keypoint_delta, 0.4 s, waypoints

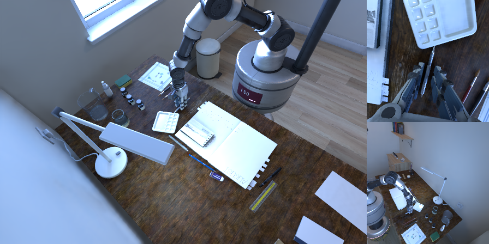R -101 923 715, -2 100 -3, -75 0 67, 26. Camera 948, -8 84 54, 100 10 0

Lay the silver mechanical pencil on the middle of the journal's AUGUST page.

R501505500495500503503500498
